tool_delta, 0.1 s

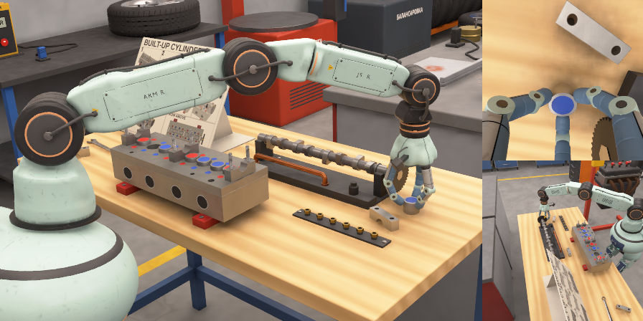R 327 624 1249, 0 100 1, -44 0 90, 30, tips 0 -23 147, 20 12 146, -20 12 147. Base. Camera 655, -2 38 92, 100 6 0

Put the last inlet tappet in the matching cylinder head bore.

R500500498500500500484t500520491i477486487m524485486
